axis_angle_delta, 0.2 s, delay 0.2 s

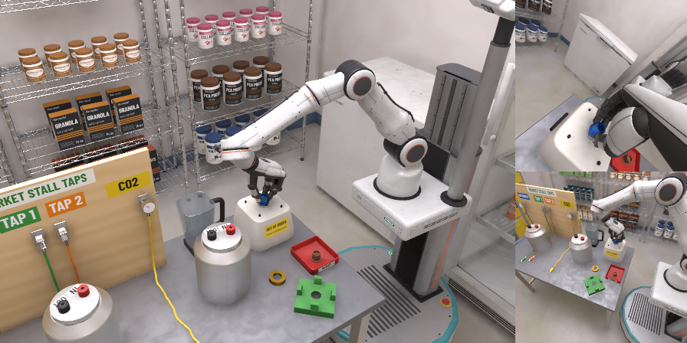R 533 -167 170, 0 -1 -100, -97 -23 0, 18, tips 18 46 176, 34 84 178, 9 87 178, -14 61 79, -31 60 72. Base. Camera 1150 932 1120, -40 -73 -56, -88 48 0

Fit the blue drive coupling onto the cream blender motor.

position: 0.0 0.0 -0.2; rotation: 0.03 0.01 -1.00 10.1; gripper: 0.3; thumb: 0.8 1.8 -0.5; index: -0.2 -1.1 -0.4; middle: -0.1 -0.9 -0.3; ring: 0.0 0.0 0.0; little: 0.1 0.0 0.0
base: 0.0 0.0 0.0
